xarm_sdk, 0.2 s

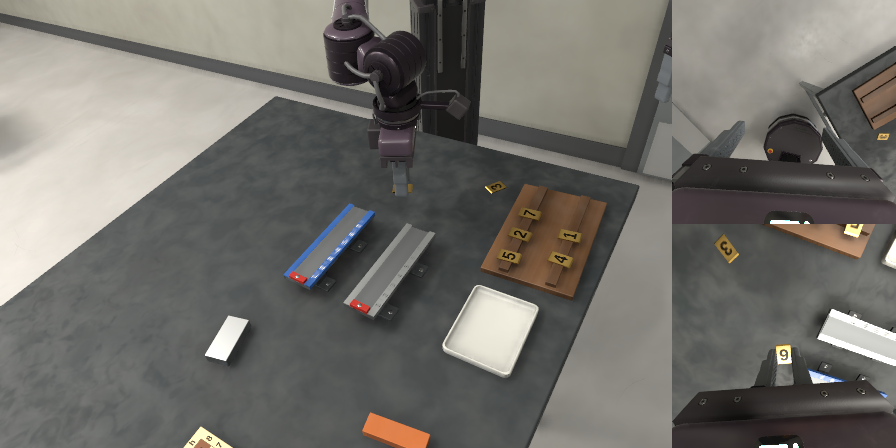R 513 -236 69, 0 0 -100, 96 -28 0, 19. L 494 228 148, 0 0 -100, 19 -98 0, 110. Camera 1165 -338 603, -74 -2 -68, 10 98 -14
right.set_servo_cartesian([512.6, -235.7, 68.8, 180.0, 0.1, 74.0])
right.set_gripper_position(148)
left.set_servo_cartesian([494.1, 228.4, 148.3, -180.0, -0.2, 11.2])
left.set_gripper_position(850)

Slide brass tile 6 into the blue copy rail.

right.set_servo_cartesian([503.5, -275.1, 67.1, 180.0, 0.0, 57.3])
right.set_gripper_position(111)
left.set_servo_cartesian([494.3, 228.9, 148.2, -180.0, -0.2, 11.2])
